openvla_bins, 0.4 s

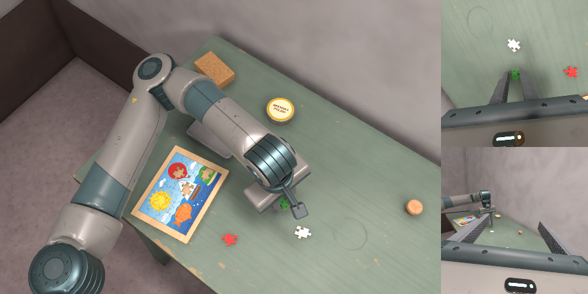R 340 397 540, -6 -85 52, 100 -9 -4, 128. L 139 121 1010, 21 38 90, -78 62 -8, 28. Camera 995, -3 -46 -89

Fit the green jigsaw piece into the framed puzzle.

128 128 128 128 128 128 255 91 111 133 109 94 31 49
